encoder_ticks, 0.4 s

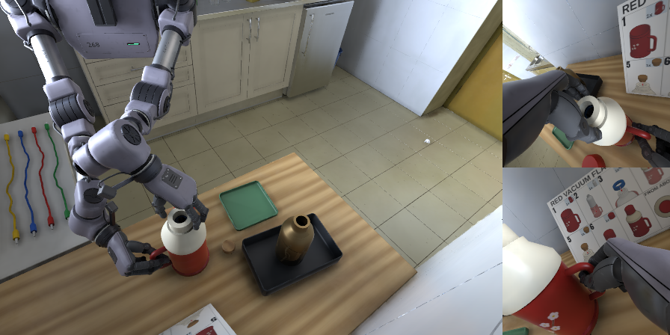R joints 49 -18 35 51 -36 4, 712 116 87, 3 91 -42, 100 -4 -1, 0, tips 15 46 123, 21 53 126, 5 43 123, -12 43 56, -28 41 51. L joints 58 -19 50 -46 -98 70, 682 177 224, 0 -1 -100, -41 -91 1, 69, tips 15 -5 125, 24 -89 126, 5 -89 126, -11 -40 66, -27 -37 59. Torso joints 380. Base. Camera 1031 241 776, -65 18 -74, 19 98 7
2601,1844,2445,2626,1639,2099,0,15,46,123,21,53,126,5,43,123,-12,43,56,-28,41,51,2706,1832,2614,1519,931,2848,69,15,-5,125,24,-89,126,5,-89,126,-11,-40,66,-27,-37,59,380,0,0,2048

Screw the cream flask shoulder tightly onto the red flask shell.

2599,1845,2449,2625,1637,2101,0,19,70,111,20,35,118,5,34,117,-12,42,56,-28,41,51,2833,1841,2358,1555,863,3152,48,15,-17,125,23,-77,126,5,-79,126,-11,-40,65,-27,-37,60,380,0,0,2048
